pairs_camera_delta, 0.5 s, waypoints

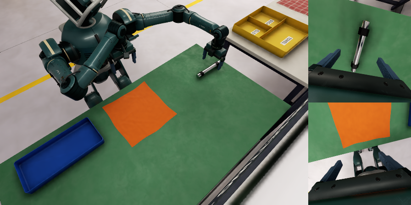R -152 -189 969, 2 57 82, -79 52 -33, 110. L 351 -245 1155, 2 56 83, 62 64 -45, 110. Base. Camera 1755, -2 -57 -82

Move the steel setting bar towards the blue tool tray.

R: position x=+0 y=+0 z=+0 | L: position x=-2 y=+7 z=+10 rotation rx=+0.4 ry=+0.4 rz=+0.3 grip=-38 | base forward=+0 left=+0 turn_left=+0.0
